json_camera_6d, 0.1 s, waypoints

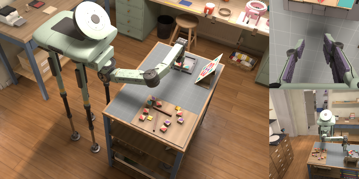R 328 -164 1985, -1 65 76, 96 23 -18, 44. Base. Camera 1455, 2 -66 -75
{"arm": {"position": [0.328, -0.164, 1.985], "rotation": [0.295, -0.720, 0.628, 0.955, 0.231, -0.184], "gripper": 0.044}, "base": [0.000, 0.000, 0.000]}

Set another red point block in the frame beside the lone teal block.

{"arm": {"position": [0.265, -0.067, 1.899], "rotation": [0.160, -0.740, 0.653, 0.987, 0.136, -0.087], "gripper": 0.044}, "base": [0.000, 0.000, 0.000]}
